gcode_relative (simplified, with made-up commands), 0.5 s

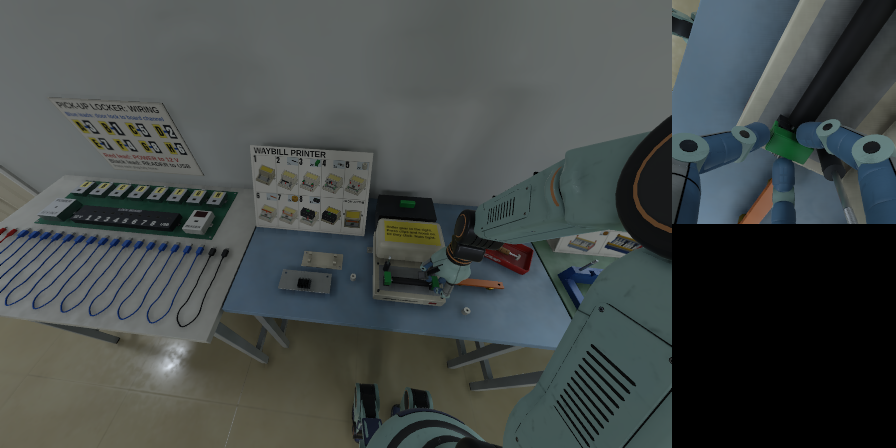R 351 -47 81, 0 0 -100, 100 -3 0, 24, tips 0 -21 146, 17 10 146, -18 10 146. Base. Camera 50 217 692, 63 6 -78, 9 -100 0

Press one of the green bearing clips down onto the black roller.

G91 G1 X0.0 Y0.0 Z12.2 A0.0 B0.0 C0.0 S28.3
M100 (thumb) 0.0 -1.0 1.1
M100 (index) 1.2 0.4 0.1
M100 (middle) -1.3 0.4 0.1
